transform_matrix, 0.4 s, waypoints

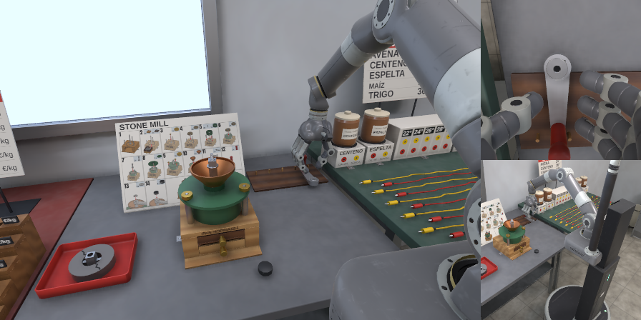R 736 -57 82, -1 5 -100, 2 100 5, 38, tips 0 -32 175, 30 29 178, 0 29 178, -30 29 177. Base. Camera -80 323 533, 89 -13 -44, -16 -99 -3
matrix: -1.000 0.023 -0.005 0.736 0.023 0.999 0.048 -0.057 0.006 0.048 -0.999 0.082; gripper: 0.038; thumb: 0.000 -0.032 0.175; index: 0.030 0.029 0.178; middle: 0.000 0.029 0.178; ring: -0.030 0.029 0.177
base: 0.000 0.000 0.000

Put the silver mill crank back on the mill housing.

matrix: -1.000 0.021 -0.006 0.737 0.021 0.999 0.041 -0.059 0.007 0.040 -0.999 0.032; gripper: 0.039; thumb: 0.000 -0.032 0.176; index: 0.030 0.030 0.178; middle: 0.000 0.031 0.178; ring: -0.030 0.030 0.178
